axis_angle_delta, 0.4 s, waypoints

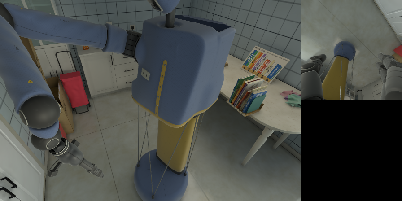R 589 6 1100, -21 -5 -98, 30 -95 -2, 150, tips 0 -87 177, 15 86 178, -15 85 178. Base. Camera 648 444 1754, -56 -52 -64, -69 72 1

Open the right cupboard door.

position: 0.0 -0.1 0.0; gripper: 15.0; thumb: 0.0 0.0 0.0; index: 0.0 0.0 0.0; middle: 0.0 0.0 0.0
base: 0.6 -2.5 -6.7
